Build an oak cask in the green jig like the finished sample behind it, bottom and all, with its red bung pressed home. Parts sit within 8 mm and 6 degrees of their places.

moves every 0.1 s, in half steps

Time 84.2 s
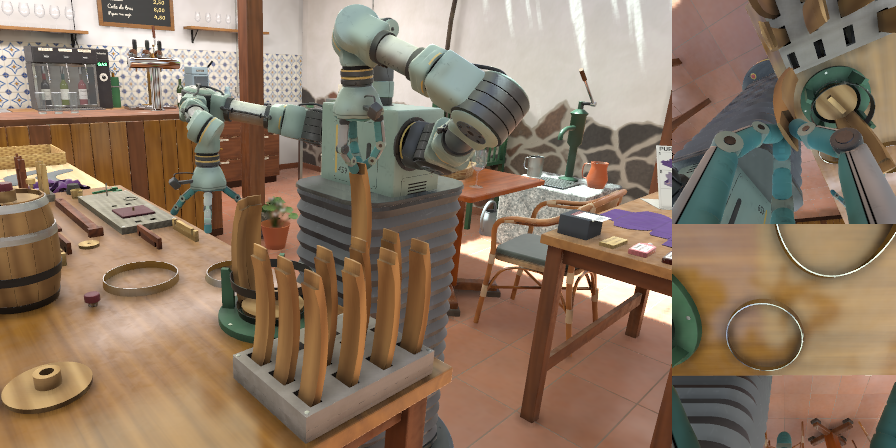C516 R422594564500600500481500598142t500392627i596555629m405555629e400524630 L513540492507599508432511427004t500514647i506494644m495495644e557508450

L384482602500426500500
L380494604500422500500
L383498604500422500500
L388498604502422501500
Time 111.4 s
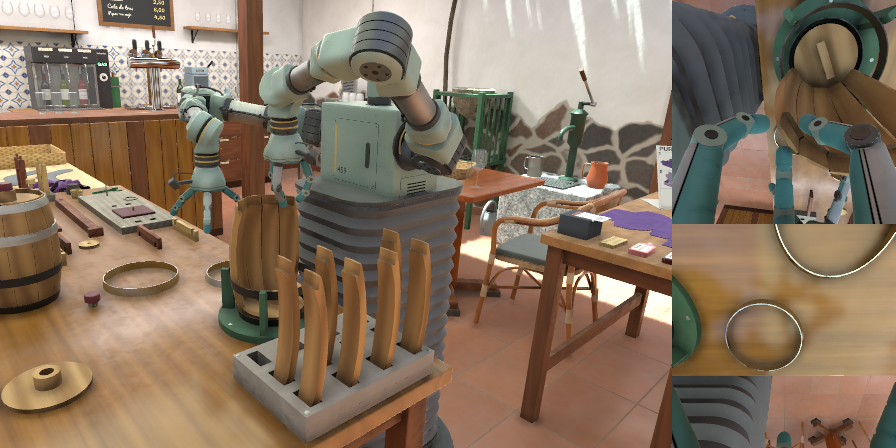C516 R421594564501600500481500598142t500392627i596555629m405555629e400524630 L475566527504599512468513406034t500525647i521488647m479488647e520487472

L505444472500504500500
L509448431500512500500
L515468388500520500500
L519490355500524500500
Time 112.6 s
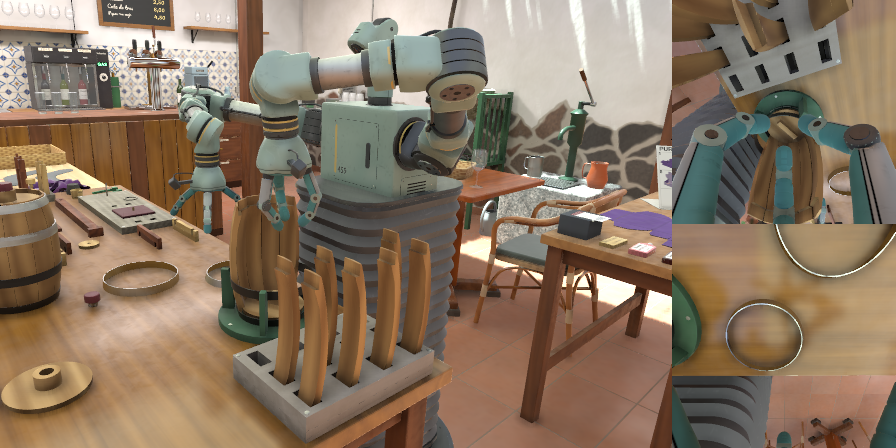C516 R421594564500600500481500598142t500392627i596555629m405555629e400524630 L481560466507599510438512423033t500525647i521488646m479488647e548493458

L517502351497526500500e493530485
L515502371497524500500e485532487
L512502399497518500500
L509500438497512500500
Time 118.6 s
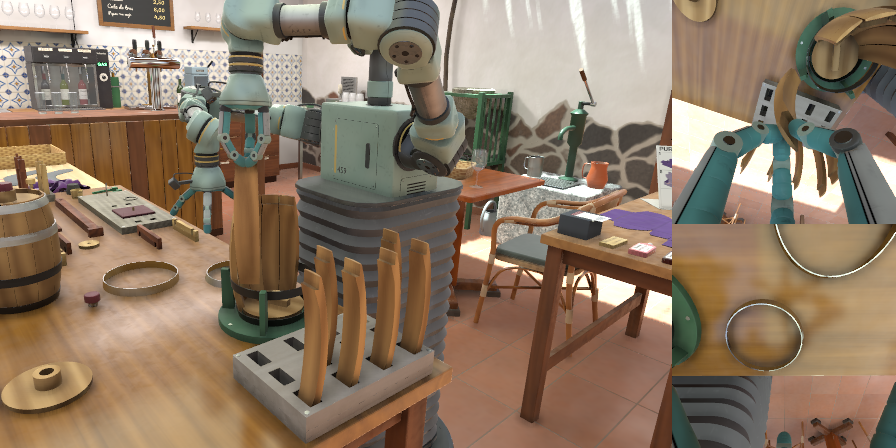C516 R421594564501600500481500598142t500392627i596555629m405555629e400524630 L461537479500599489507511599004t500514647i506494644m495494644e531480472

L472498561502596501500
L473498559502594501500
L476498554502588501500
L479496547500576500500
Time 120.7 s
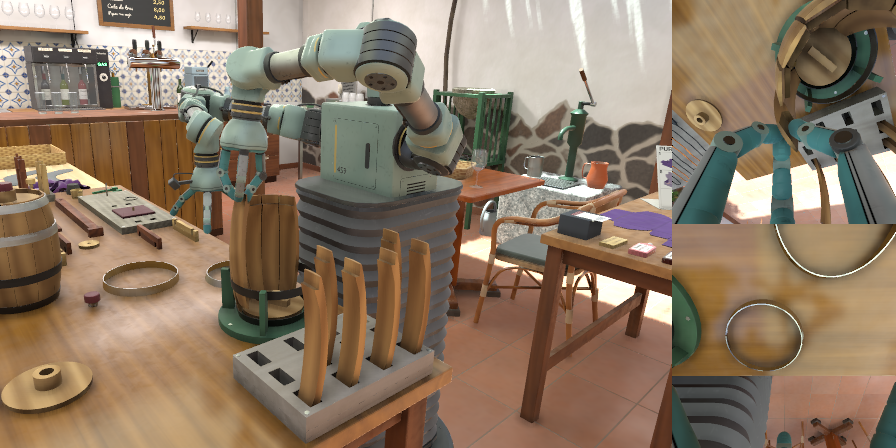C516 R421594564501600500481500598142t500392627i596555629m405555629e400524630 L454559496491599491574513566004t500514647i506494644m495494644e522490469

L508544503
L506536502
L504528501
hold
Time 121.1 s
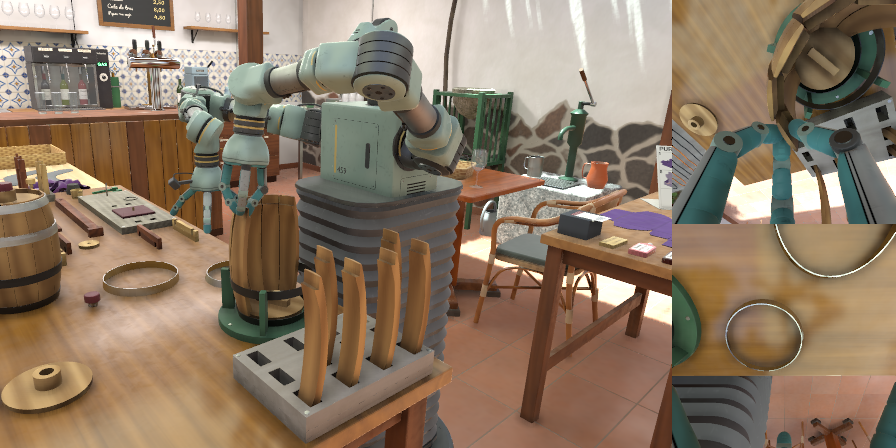C516 R421594564501600500481500598142t500392627i596555629m405555629e400524630 L455566496491599491574513566004t500514647i506494644m495494645e521494467

hold
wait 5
L504498498
hold
hold
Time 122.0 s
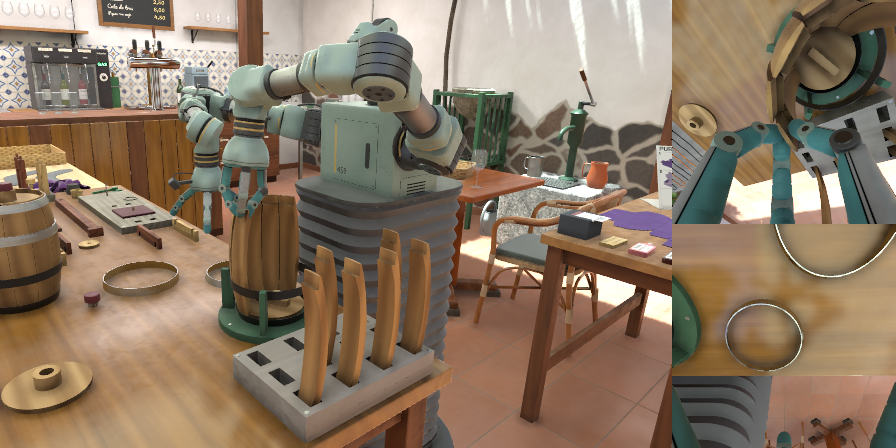C516 R421594564501600500481500598142t500392627i596555629m405555629e400524630 L455566496491599491574513566004t500514647i506494644m495494645e521495467

hold
Lt500477486m520515483
Lt500484491i488509491m512510490
Lt500499497i503501499m497501498
Lt500509499i514494502m485494502
Lt500511500i515493503m484493503
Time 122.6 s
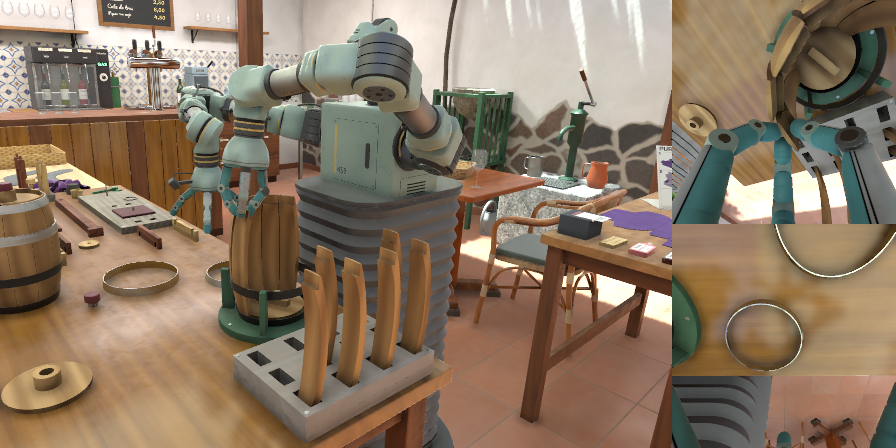C516 R421594564501600500481500598142t500392627i596555629m405555629e400524630 L455566496491599491574513566016t500518646i513492645m488492645e521495466

Lt500511501i513494503m486494503
Lt500504500i506497501m494497501
hold
L504492501500498500500t500499500
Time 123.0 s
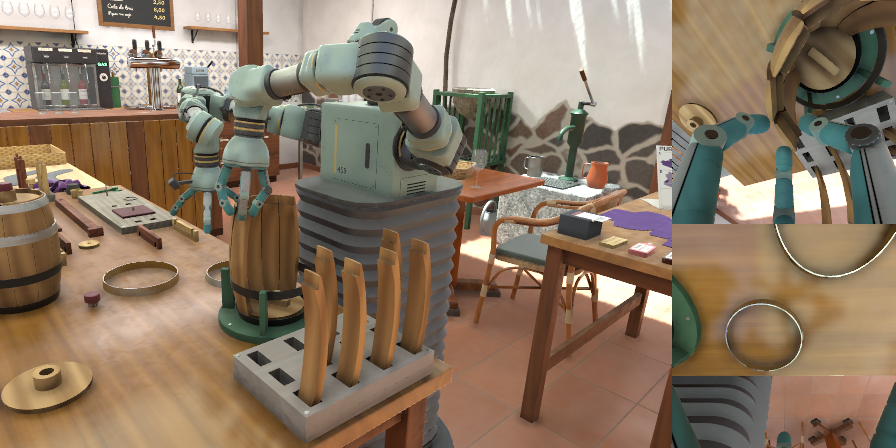C516 R421594564501600500481500598142t500392627i596555629m405555629e400524630 L455566496491599491574513566033t500525646i521488646m479488647e521495467

L511470498500490500500
L522446496500478500500
L541448490500452500500
L562466485500430500500
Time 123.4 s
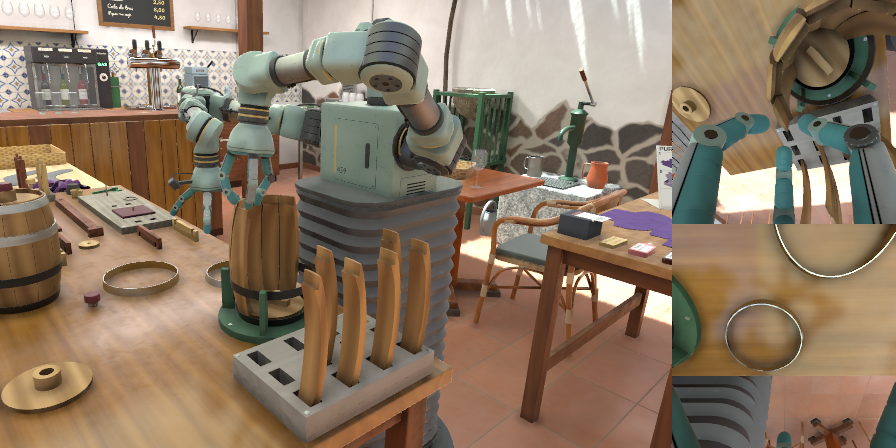C516 R421594564501600500481500598142t500392627i596555629m405555629e400524630 L459559495492599489562513577033t500525647i521488646m479488647e524491467

L575486480500412500500
L580496476500406500500
L580498476500404500500e551494482
L582500477500404500500e551496482
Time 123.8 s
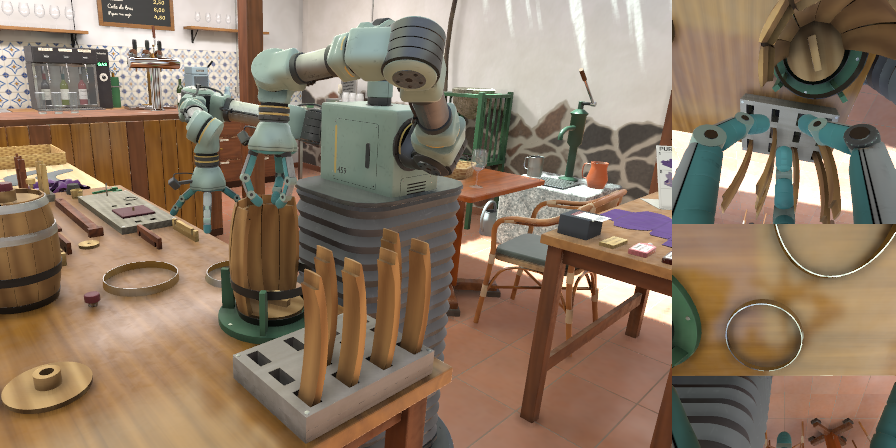C516 R421594564501600500481500598142t500392627i596555629m405555629e400524630 L472558491499599487512513598033t500525647i521488646m479488647e532489464

L581500479500404500500
L581500479500402500500
L581502479500402500500
L581502479500402500500
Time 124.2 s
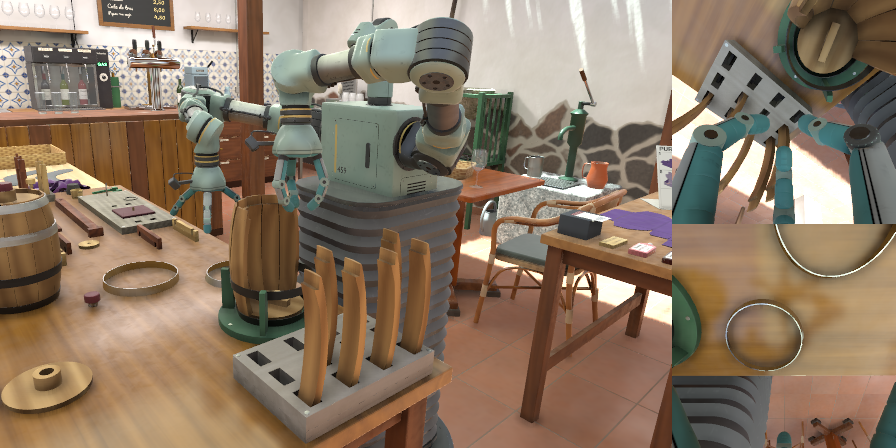C516 R421594564501600500481500598142t500392627i596555629m405555629e400524630 L484559488505599488463513592033t500525647i521488646m479488647e542490461

L579502478500404500500
L579500478500404500500
L582502477500404500500
L581502479500404500500
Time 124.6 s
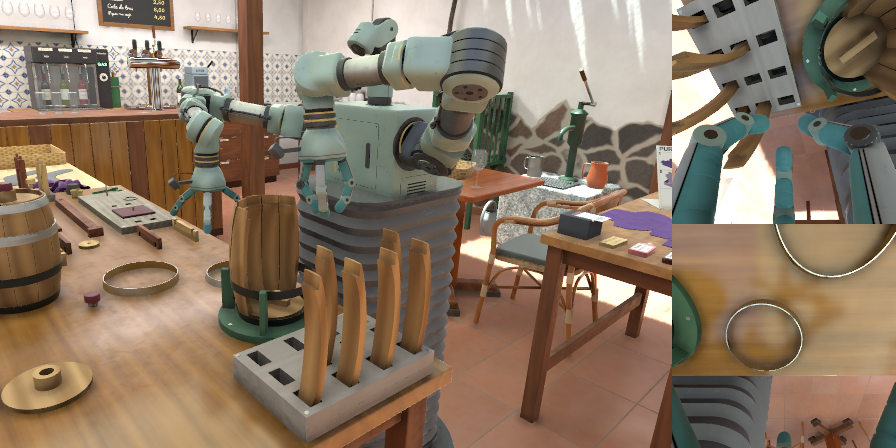C516 R421594564501600500481500598142t500392627i596555629m405555629e400524630 L498559484510599493419512558033t500525647i521488646m479488647e555493457

L581502479500404500500
L579502478500404500500e586526489
L580502476500404500500
L581502479500404500500
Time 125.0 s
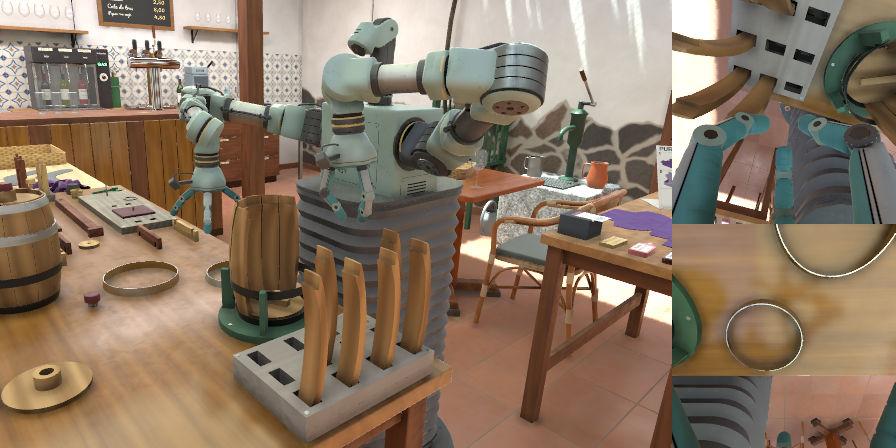C516 R421594564501600500481500598142t500392627i596555629m405555629e400524630 L513560479512599501401512497033t500525647i521488646m479488647e570498455

L581500479500404500500
L580500480498406499500
L573500480498414499500
L562502485500428500500
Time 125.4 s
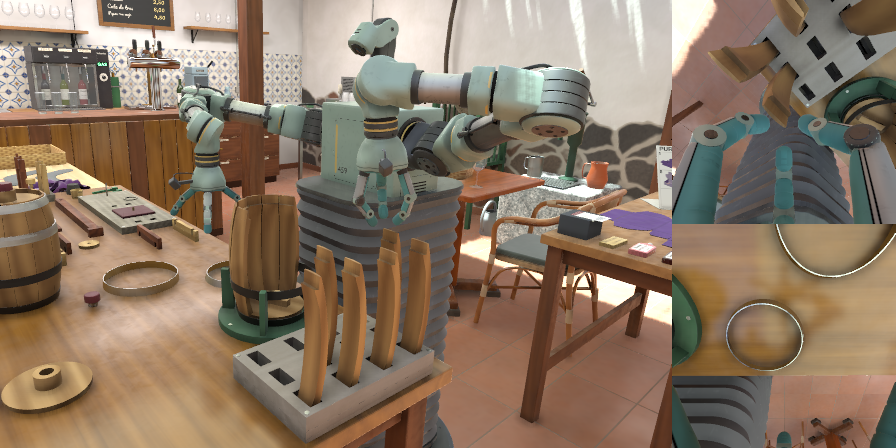C516 R421594564501600500481500598142t500392627i596555629m405555629e400524630 L525561476510599506413512451033t500525647i521488646m479488647e587506455

L540500492500452500500
hold
L504498501
hold
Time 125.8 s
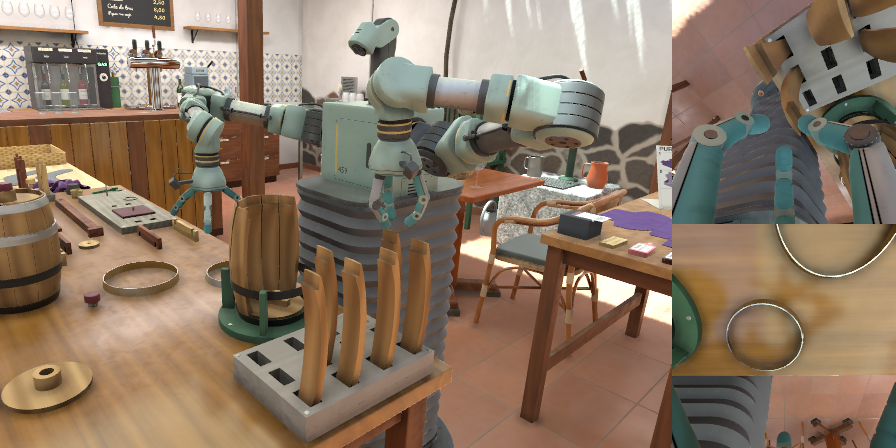C516 R421594564500600500481500598142t500392627i596555629m405555629e400524630 L530561475508599508426512434033t500525647i521488646m479488647e593510456

hold
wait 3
L500496503
hold
hold
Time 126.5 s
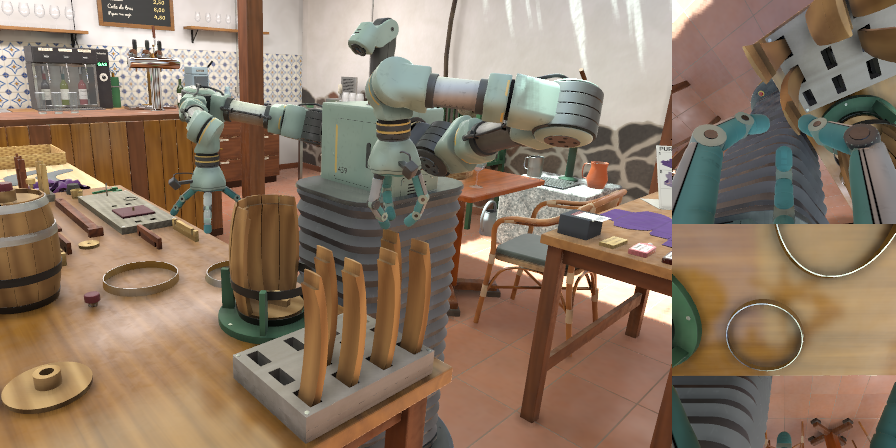C516 R421594564500600500481500598142t500392627i596555629m405555629e400524630 L530561475509599508425512434033t500525647i521488646m479488647e593510456

L499512504t500495500i496502500m504503500
L499526504
L498536506t500495500i496502500m505503500
L499536504t500495500i496502500m505502500
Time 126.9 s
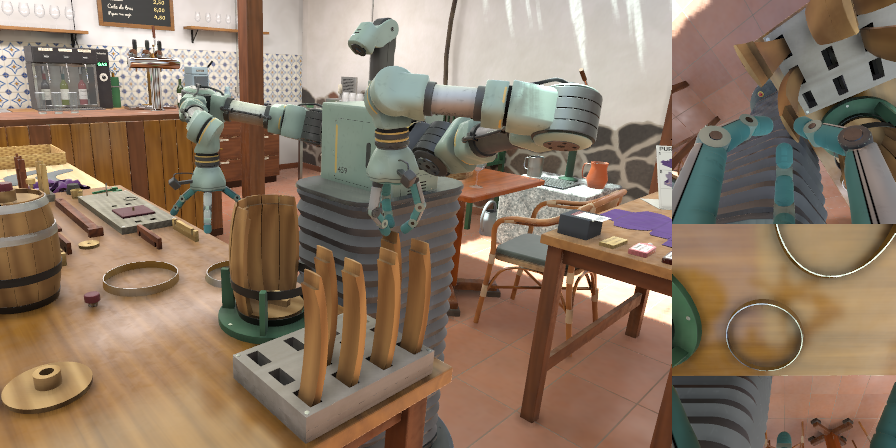C516 R421594564500600500481500598142t500392627i596555629m405555629e400524630 L529565475509599508425512434025t500520647i518489646m482490647e593512455

L499524504t500495500i496502500m505502500
Lt500495500i496502500m505503500
Lt500495500i496503500m505503500
Lt500500499i496503500m505503500
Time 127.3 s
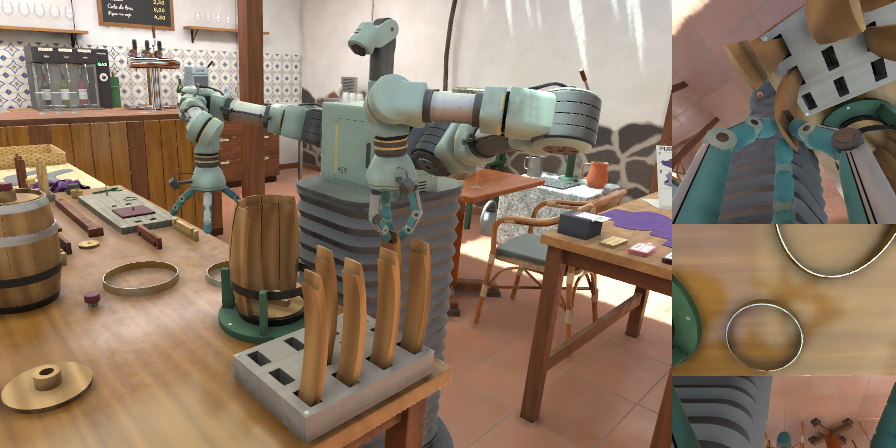C516 R421594564500600500481500598142t500392627i596555629m405555629e400524630 L529568475509599508425512434013t500515647i513492647m489493647e592513454

Lt500501500i496503500m505503500
Li496502500m503502499
Li496502500m500500499
Li495503500
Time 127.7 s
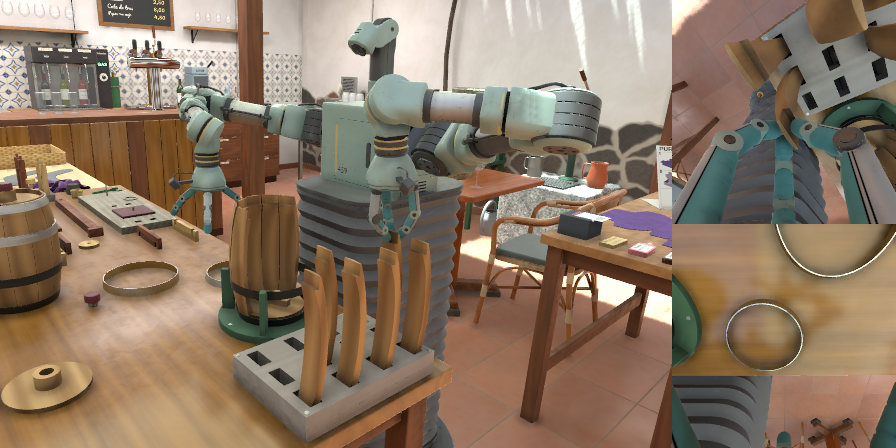C516 R421594564500600500481500598142t500392627i596555629m405555629e400524630 L529568476509599508425512434009t500516647i509494647m492495647e592513454

Li495503500
Lt500495498i496503497m505503498
Lt500486493i487508490m515509491
Lt500479488i479513482m523513483
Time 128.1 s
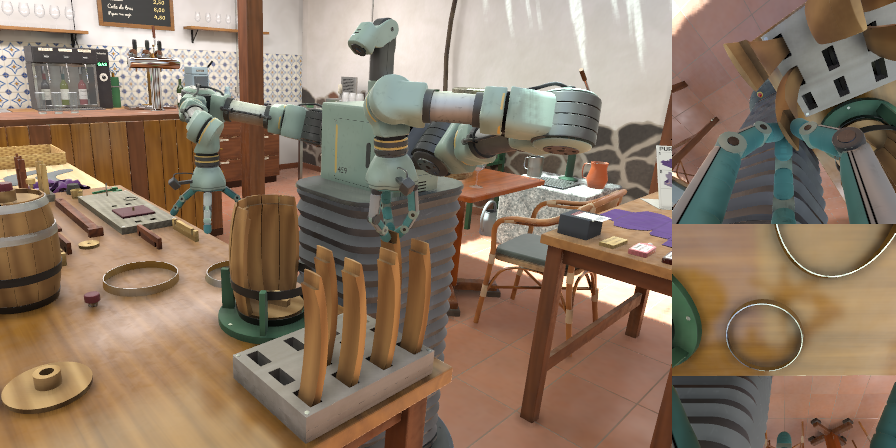C516 R421594564500600500481500598142t500392627i596555629m405555629e400524630 L529568475509599508425512434004t500516647i505496646m494496645e592513454

Lt500477487i478515481m523514481
Li477514481
Lm522514482
hold
L502490504
L500482503
L500474503e497480505
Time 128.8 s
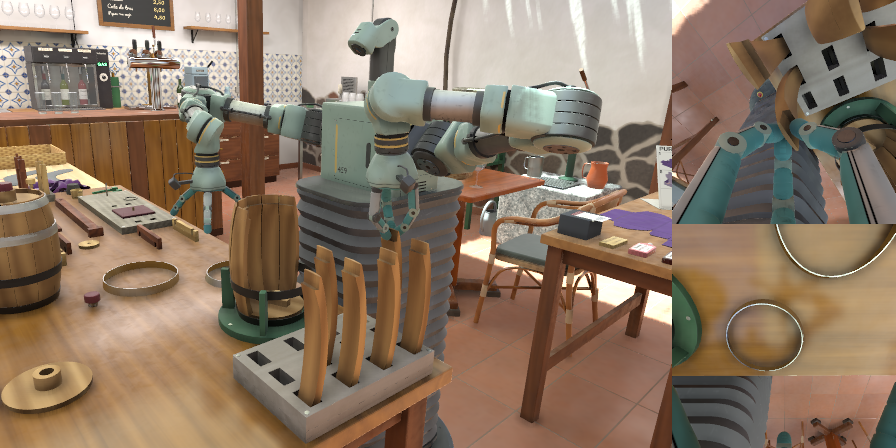C516 R421594564500600500481500598142t500392627i596555629m405555629e400524630 L529567475508599508425511434003t500515647i505495645m495496645e592513454

L502464501
L502436501
L500406503
L494376508t500478487
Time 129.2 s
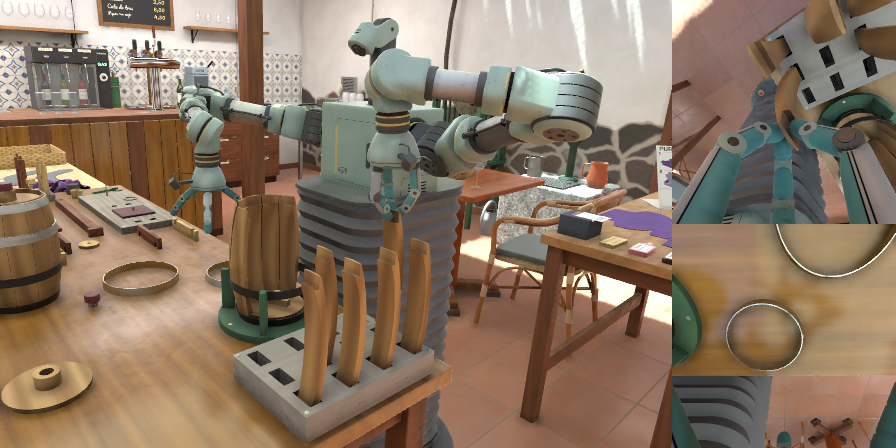C516 R421594564500600500481500598142t500392627i596555629m405555629e400524630 L529558475508599508425512434003t500515647i505496645m495496645e592508456

L485364521
L459384552
L431420584e408416516
L410458608e382424512
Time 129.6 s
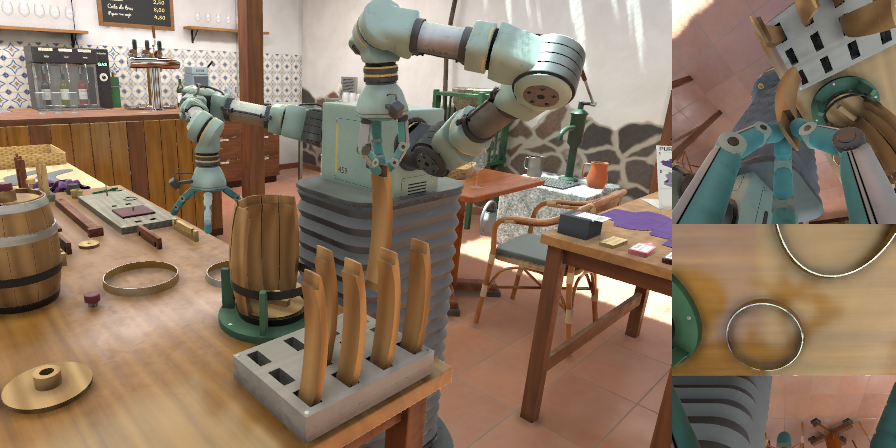C516 R422594564500600500481500598142t500392627i596555629m405555629e400524630 L523538482508599508425511434003t500516647i505496645m495496645e584495459

L398482617e365434515
L395494622500500500500
L397500623
L398500624
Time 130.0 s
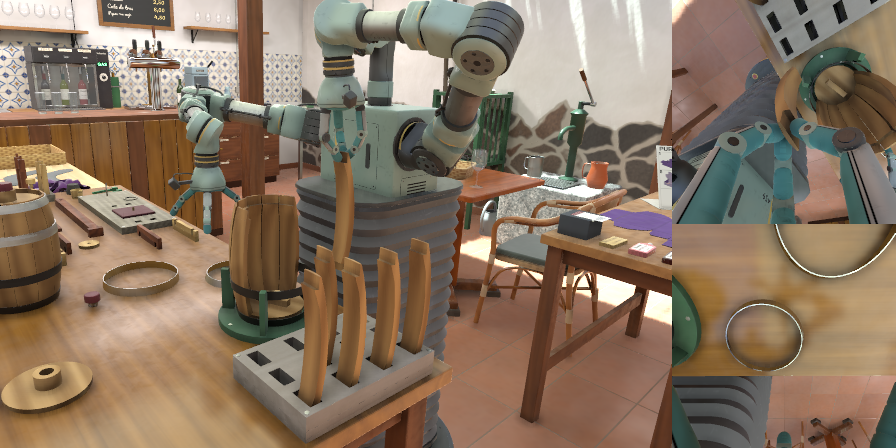C516 R421594564501600500481500598142t500392627i596555629m405555629e400524630 L503536504509599507425511435003t500516647i505496645m495496645e561484463

L402500619
L416500602
L432500579e406480544
L461498548e443488529
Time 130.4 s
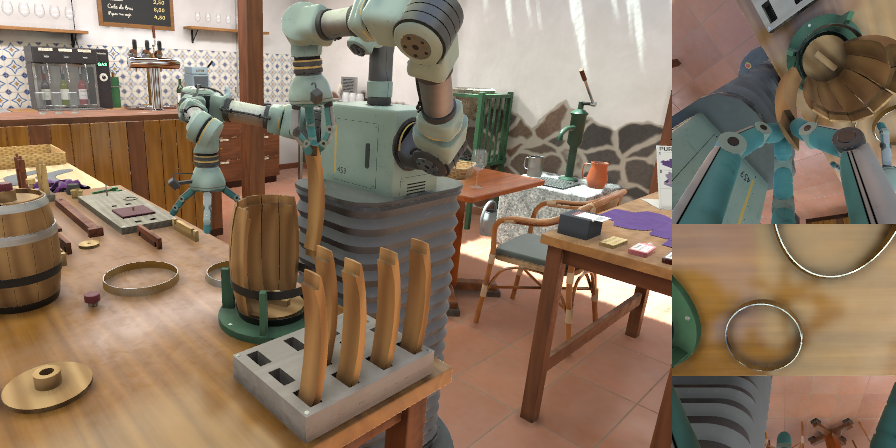C516 R421594564501600500481500598142t500392627i596555629m405555629e400524630 L490536520510599507425512435003t500516647i505496645m495496645e539478471

L482498522
hold
hold
hold
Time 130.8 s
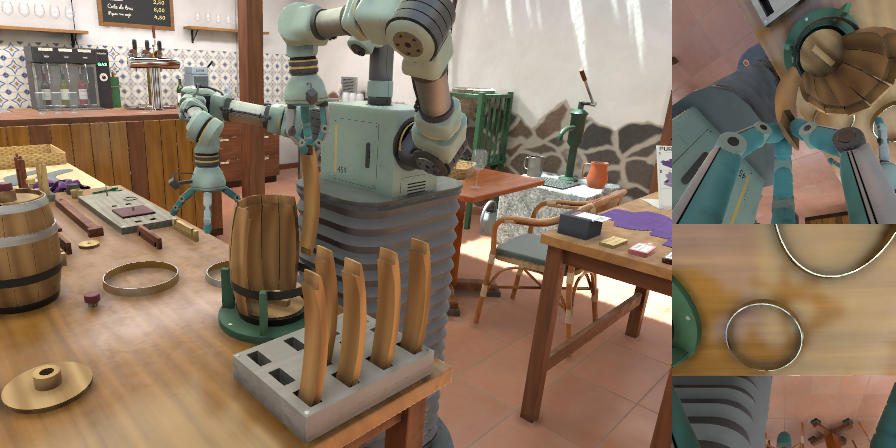C516 R421594564500600500481500598142t500392627i596555629m405555629e400524630 L488536523509599507425512434003t500516647i505496645m495496645e535477473

hold
hold
L504498501
hold
L506498499
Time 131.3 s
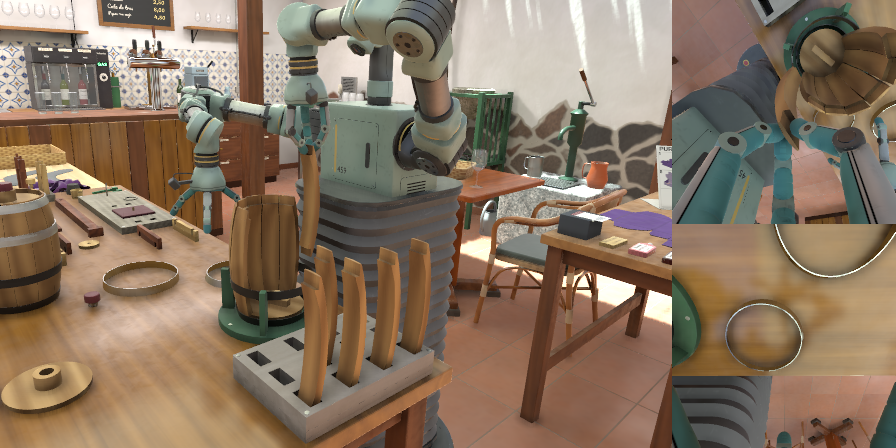C516 R421594564501600500481500598142t500392627i596555629m405555629e400524630 L488536523509599507425512434003t500516647i505496645m495496645e536477472

hold
hold
L503498500
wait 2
L493508503
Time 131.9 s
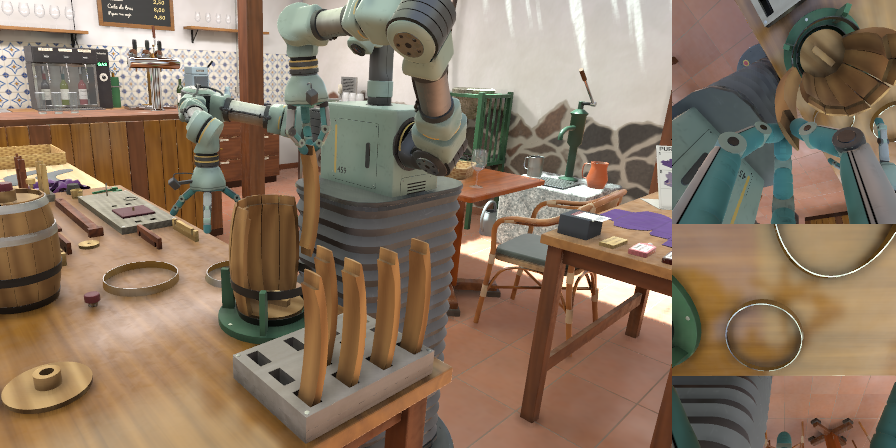C516 R421594564501600500481500598142t500392627i596555629m405555629e400524630 L488537522509599507425511435003t500516647i505496645m495496645e536477472

L485520504503500500500
L484542506
L489558502
L496574499
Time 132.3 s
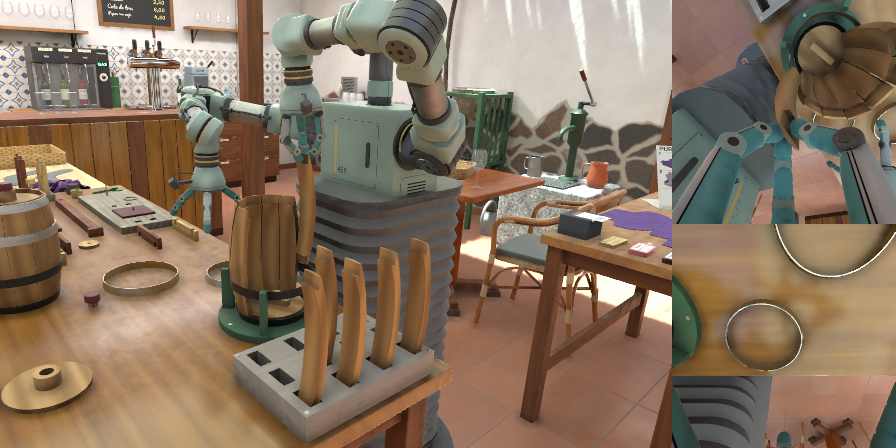C516 R421594564501600500481500598142t500392627i596555629m405555629e400524630 L485543523509599508425513435003t500516647i505496645m495496645e532481471

L498580499
L498580499
L500572497501500498500
L498560496
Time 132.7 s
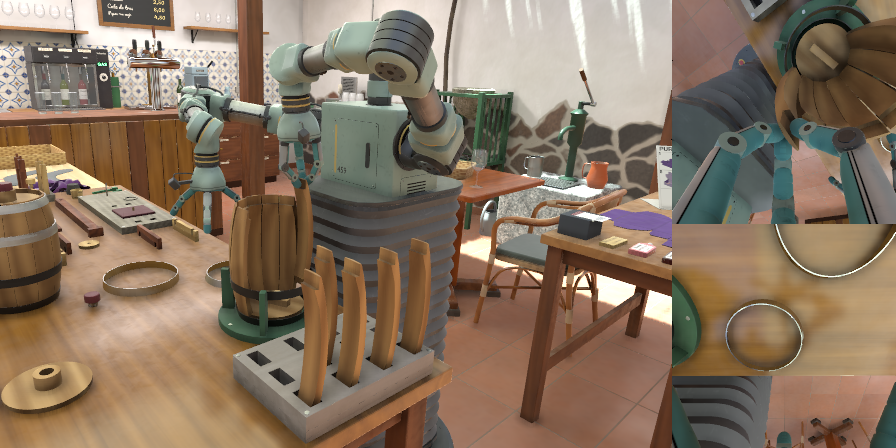C516 R421594564501600500481500598142t500392627i596555629m405555629e400524630 L484555523510599509425513435003t500516647i505496645m495496645e527488468

L500550497
L498542499
L503536500
L503522500
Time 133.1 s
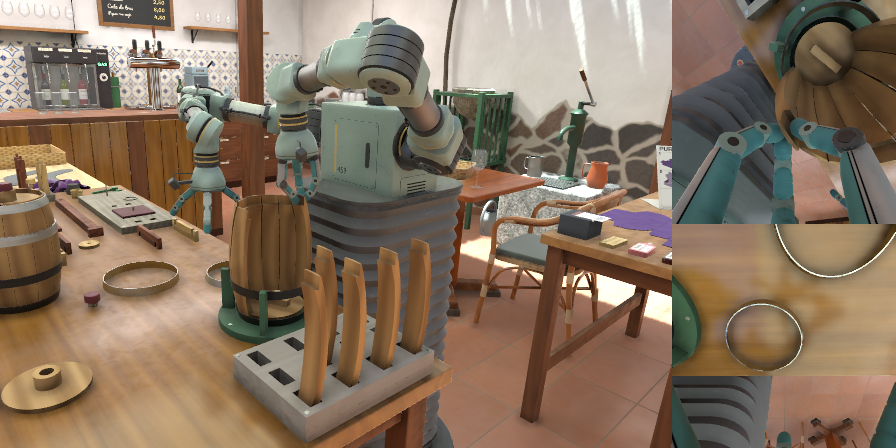C516 R421594564501600500481500598142t500392627i596555629m405555629e400524630 L483565522510599509425514435003t500516647i505496645m495496645e524492466

hold
hold
L503500500i478514482m521514483
Lt500485491i486510488m513509489
Lt500498497i503500497m497500498
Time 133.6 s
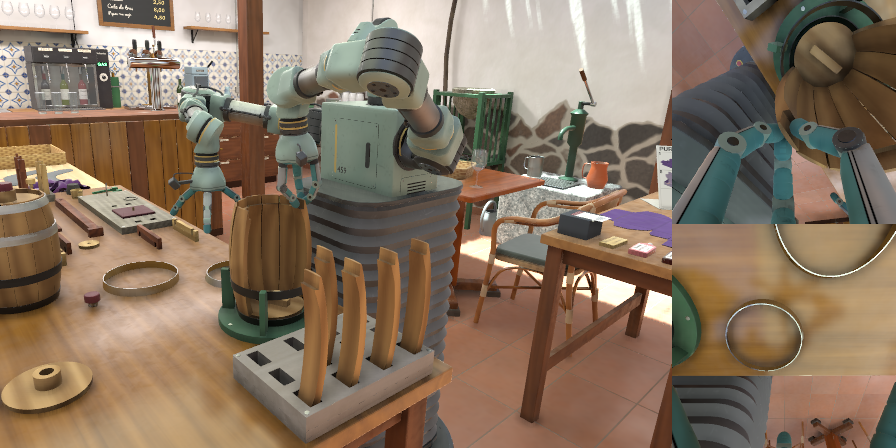C516 R421594564501600500481500598142t500392627i596555629m405555629e400524630 L483566522510599509425513435004t500516646i505495645m495496644e523493466

Lt500508500i514493501m485493502
Lt500510501i515492502m484492503
Lt500510501i513493503
L503498502t500504500
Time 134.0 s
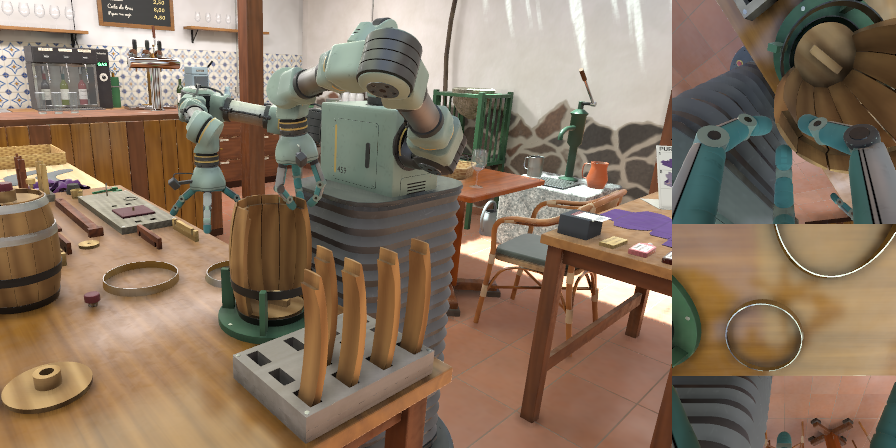C516 R421594564501600500481500598142t500392627i596555629m405555629e400524630 L483566522510599509426514435032t500525647i520488646m480488647e523493466

Lm498499500
L503494500t500499500i501500500
L506468492
L507444476
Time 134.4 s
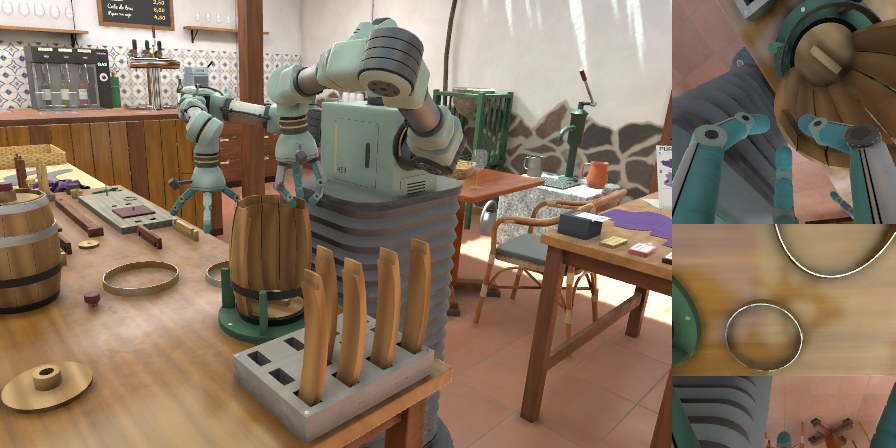C516 R421594564501600500481500598142t500392627i596555629m405555629e400524630 L483564521510599509425514435033t500525646i521488647m479488646e524493466

L518446437
L526468396e590496466
L535490363499500502500e604512456
L537500350e605518459
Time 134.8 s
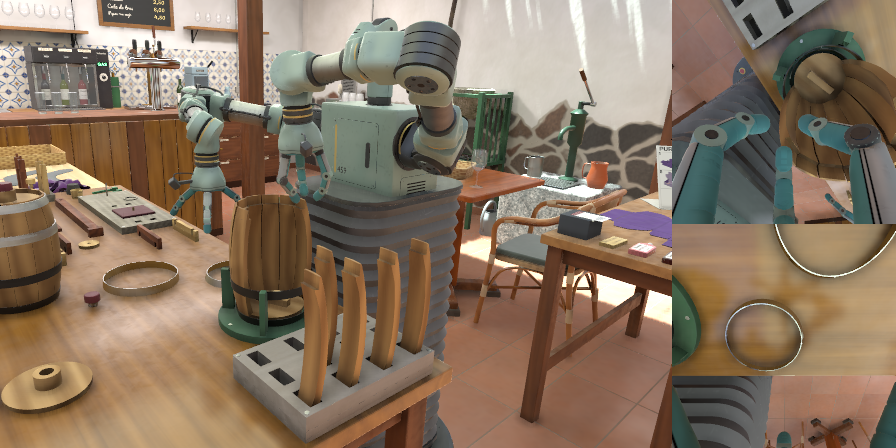C516 R421594564501600500481500598142t500392627i596555629m405555629e400524630 L487559504509599509425513435033t500525646i521488647m479488646e538491461

L537504350
L537504350
L536504352497502500500
L536506352
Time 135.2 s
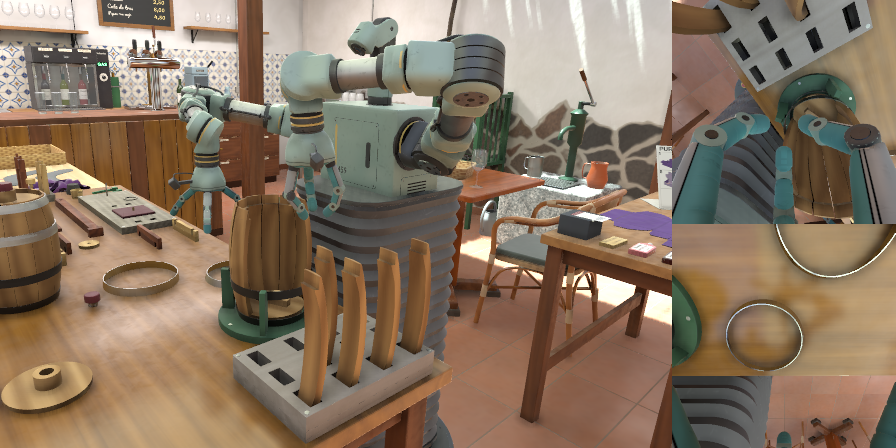C516 R421594564501600500481500598142t500392627i596555629m405555629e400524630 L493560478509599509425513435033t500525646i521488647m479488646e554495456

L536506352
L535506356496500502500
L530504374
L525502402
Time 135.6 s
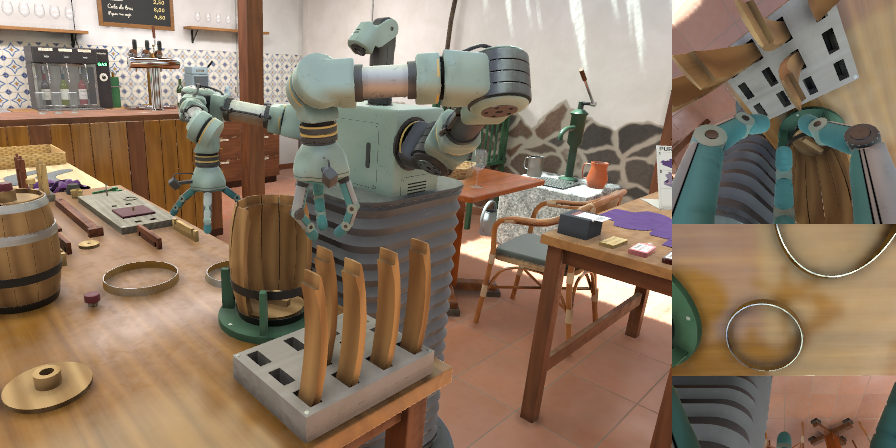C516 R421594564500600500481500598142t500392627i596555629m405555629e400524630 L498561454508599508425512435033t500525646i521488647m479488646e564499454

L514500442
hold
hold
hold
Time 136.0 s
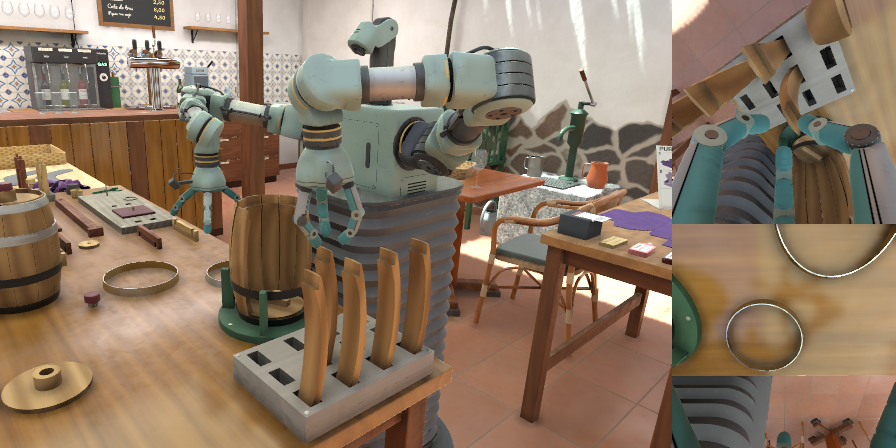C516 R421594564500600500481500598142t500392627i596555629m405555629e400524630 L500561449508599508425511435033t500525646i521488647m479488646e565500453

hold
hold
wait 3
L499496504
hold
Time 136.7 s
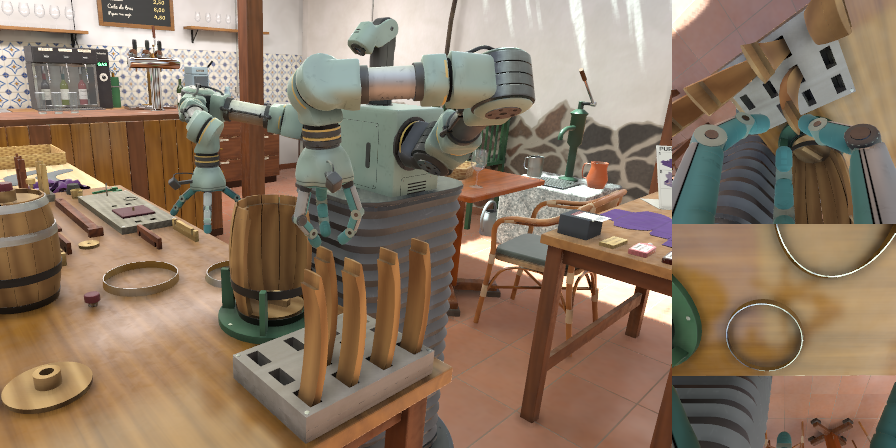C516 R421594564500600500481500598142t500392627i596555629m405555629e400523630 L499561449508599507425511435033t500525646i521488647m479488646e565500453

hold
hold
hold
L502512501t500495500i496502500m504502500
L502526501
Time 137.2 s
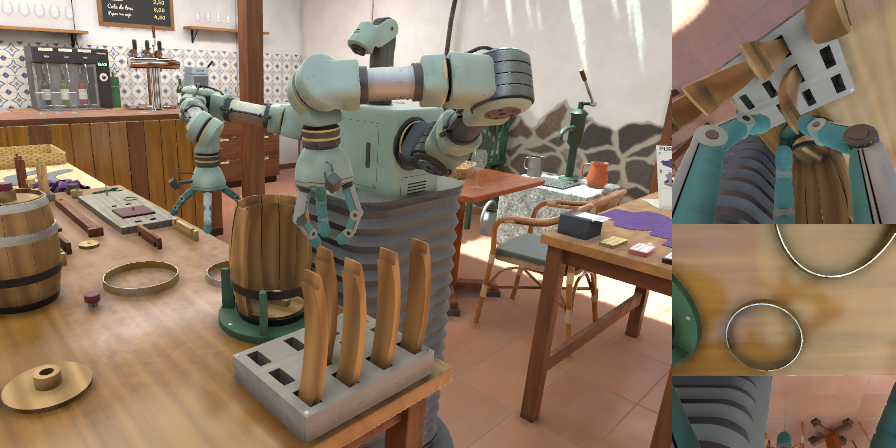C516 R421594564500600500481500598142t500392627i596555629m405555629e400523630 L499562449508599507425511435032t500524646i521488647m479488646e565500453

L502538501501500498500t500495500i496503500m504502500
L502536501t500495500i496503500m504503500
L502524501t500495500i496503500m504503500
Lt500495500i495502500m504503500
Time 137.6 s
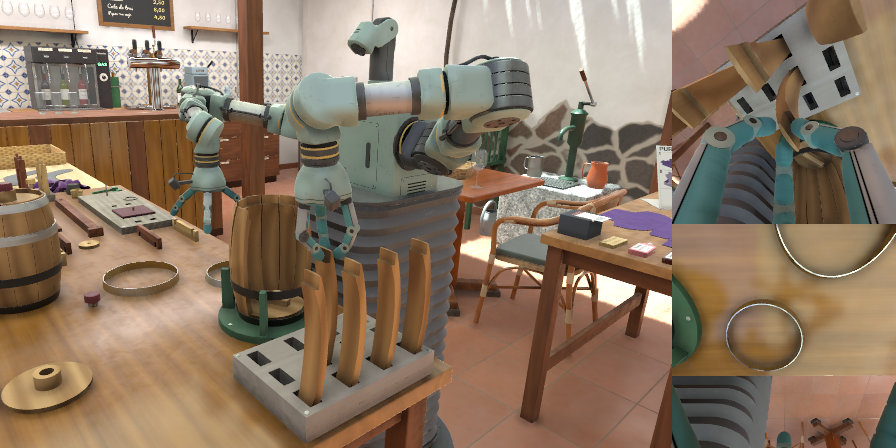C516 R421594564500600500481500598142t500392627i596555629m405555629e400524630 L499568449509599508425512435019t500517646i516491647m484491647e564503452

Lt500495500i495502500m504502500
Lt500499500i495502500m505502500
Lt500501500i495503500m505502500
Li495503500m505503500
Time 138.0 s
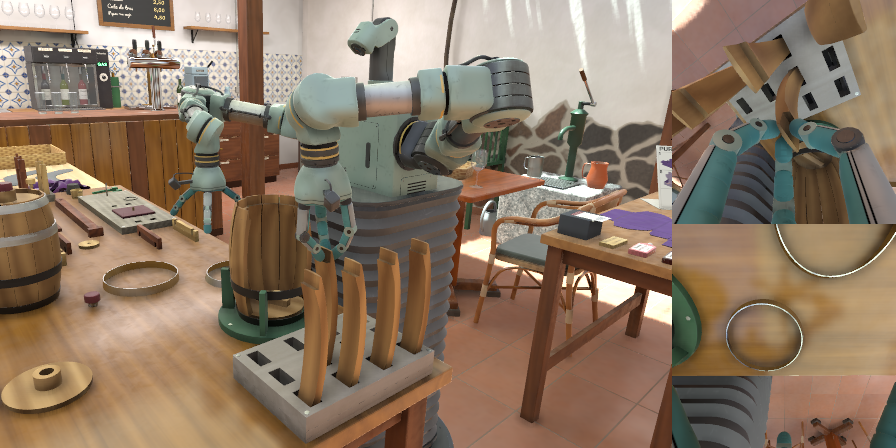C516 R421594564500600500481500598142t500392627i596555629m405555629e400523630 L499568449509599508425512435011t500515647i511493647m489493647e564503452

Li499501500m505503500
Lm505503500
Lt500494497i493505496m505504496
Lt500486493i483510489m514509489
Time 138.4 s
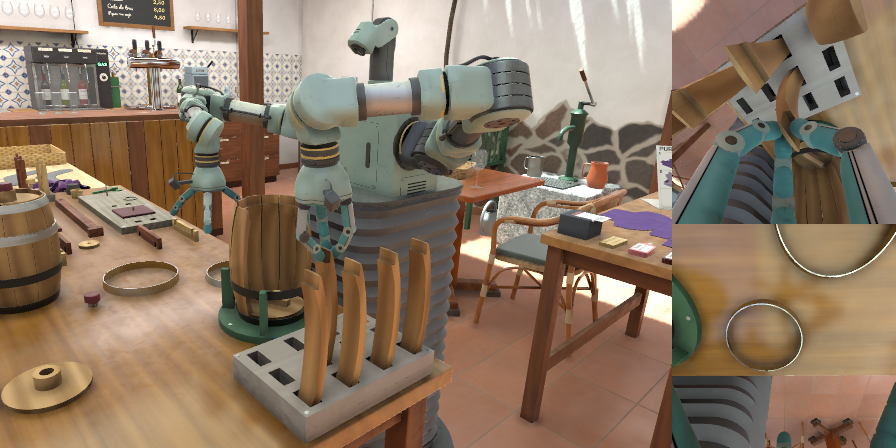C516 R421594564500600500481500598142t500392627i596555629m405555629e400524630 L499568449509599508425512435006t500516647i507495646m494495647e564503452

Lt500479488i476515481m521514481
Lt500477487i477515481m522515481
Lt500478488i476515481m523514481
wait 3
L503490502
L503482502
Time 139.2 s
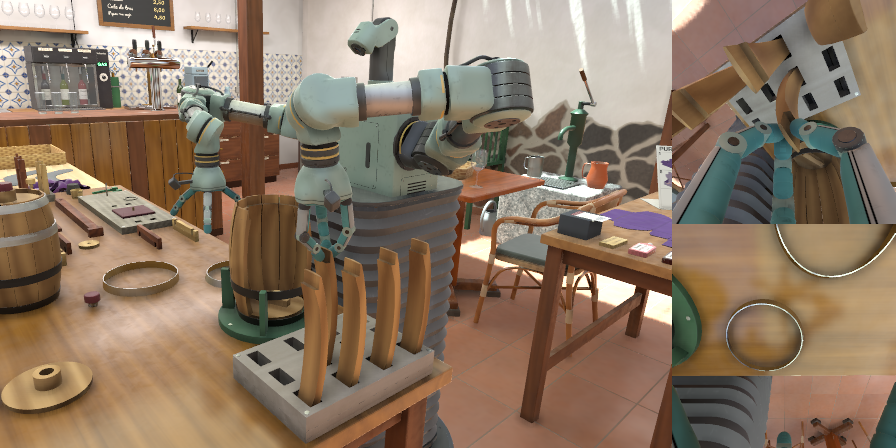C516 R421594564500600500481500598142t500392627i596555629m405555629e400524630 L499568449509599508425512435003t500516647i505496646m495496645e564503452

L502472501
L500462503e490476510
L500436503
L500408503
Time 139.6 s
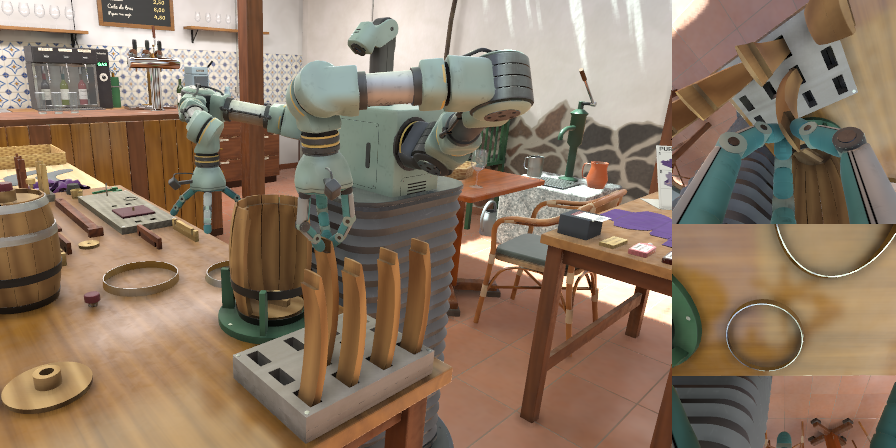C516 R421594564500600500481500598142t500392627i596555629m405555629e400524630 L499562449509599508425512435003t500516647i505496645m495496645e564499453

L497376508500508500500
L491364513500520500500
L480384528500546500500
L467420540500572500500
